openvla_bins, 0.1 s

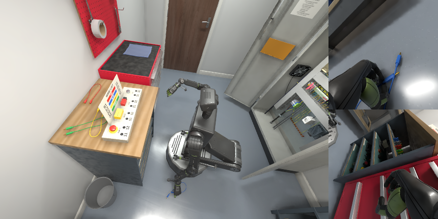R 48 -160 1478, -55 49 67, -46 49 -74, 15, tips 17 26 107, 17 68 107, 6 43 74, -10 40 66, -22 39 60. L 112 905 1388, -10 64 76, -1 -76 64, 6, tips 18 -31 106, 18 -62 108, 6 -43 74, -10 -40 66, -21 -39 60. Base. Camera 1630, 8 -65 -76

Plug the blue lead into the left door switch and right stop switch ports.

128 128 128 128 128 128 39 128 128 128 128 128 128 128 128 128 128 128 128 128 128 128 128 129 129 128 128 128 17 128 128 128 128 128 128 128 128 128 128 128 128 128 128 128 128 128 128
